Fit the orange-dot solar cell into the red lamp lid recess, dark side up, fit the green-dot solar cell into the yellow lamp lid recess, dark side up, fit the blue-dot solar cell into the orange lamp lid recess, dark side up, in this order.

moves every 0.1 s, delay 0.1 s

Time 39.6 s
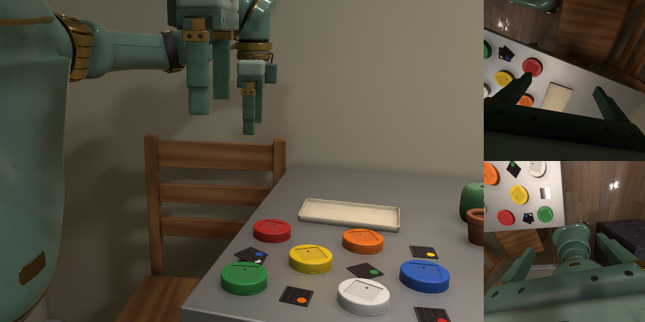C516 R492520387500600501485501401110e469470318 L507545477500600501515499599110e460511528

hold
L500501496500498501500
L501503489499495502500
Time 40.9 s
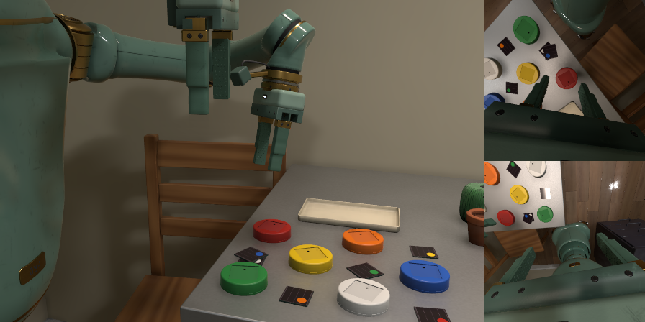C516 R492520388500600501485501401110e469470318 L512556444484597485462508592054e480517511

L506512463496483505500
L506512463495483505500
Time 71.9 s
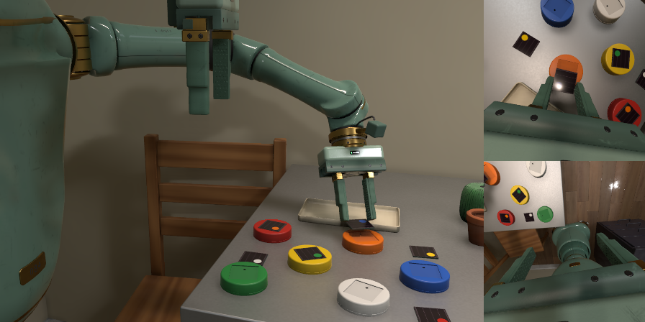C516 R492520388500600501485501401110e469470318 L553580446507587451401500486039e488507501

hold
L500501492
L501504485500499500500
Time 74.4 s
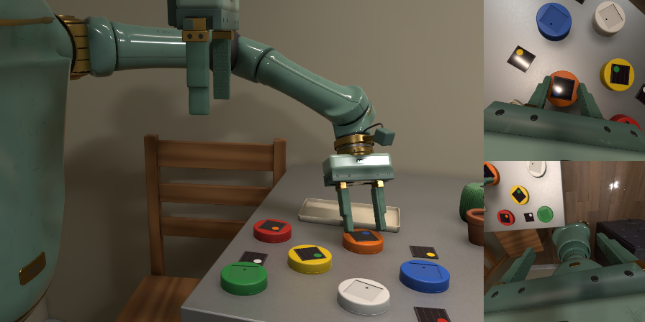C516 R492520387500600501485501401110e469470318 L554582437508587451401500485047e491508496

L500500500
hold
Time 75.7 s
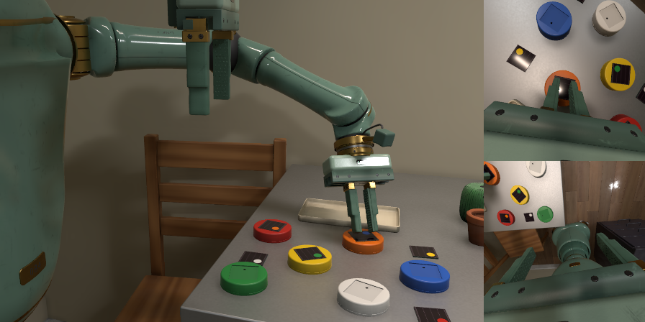C516 R492521388500600501485501401110e469470318 L554582437508587451401500485018e491509496

L498459510500500500540
L497456512500500500540
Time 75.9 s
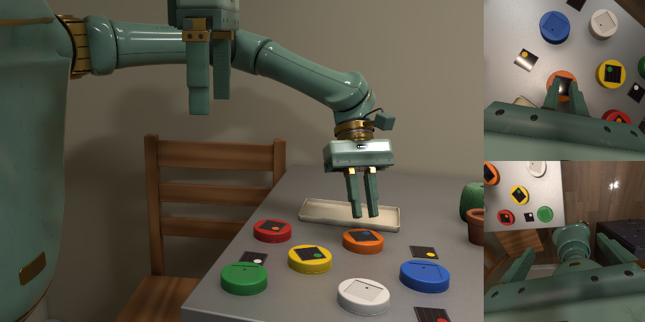C516 R492520388500600501485501401110e469470318 L554573438508587451401500485018e491505498

L497460512500500500540e492479510
L498471509500500500522
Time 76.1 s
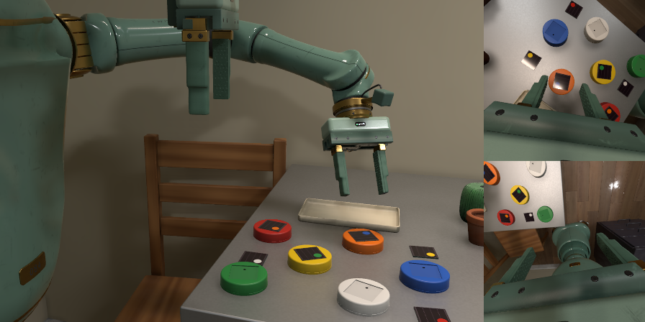C516 R492520388500600501485501401110e469470318 L553564441508587451401500484069e488501501

L499482505
L500492503
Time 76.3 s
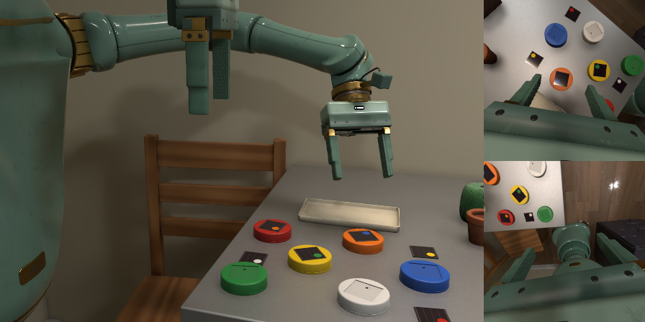C516 R492520388500600501485501401110e469470318 L553559443508587451401500484080e487497503

L500497501
L499499500
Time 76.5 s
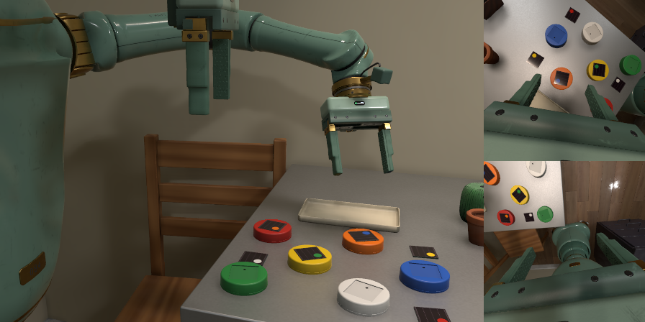C516 R492520388500600501485501401110e469470318 L553558443508587451401500484080e487496503

hold
hold
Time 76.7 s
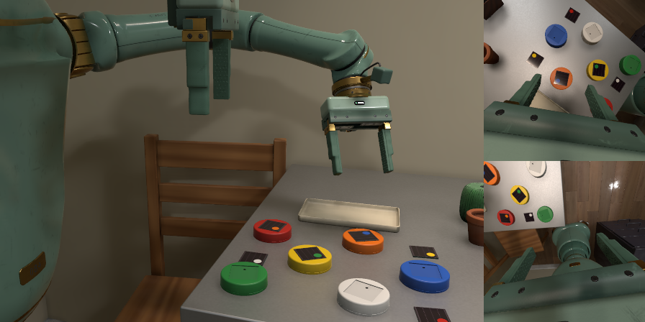C516 R492520388500600501485501401110e469470318 L553558443508587451401500484080e487496503

hold
hold
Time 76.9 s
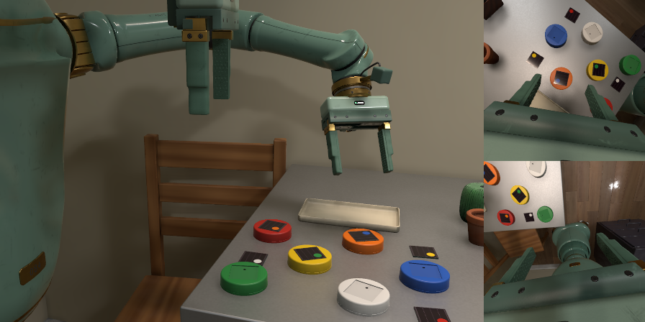C516 R492520388500600501485501401110e469470318 L553558443508587451401500484080e487496503

hold
hold
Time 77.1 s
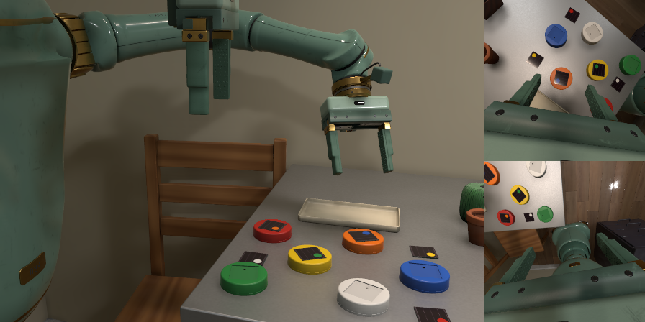C516 R492520388500600501485501401110e469470318 L553558443508587451401500484080e487496503

hold
hold
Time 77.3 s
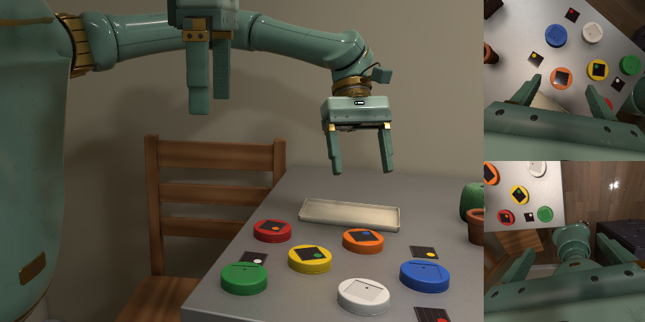C516 R492520388500600501485501401110e469470318 L553558443508587451401500484080e487496503

done
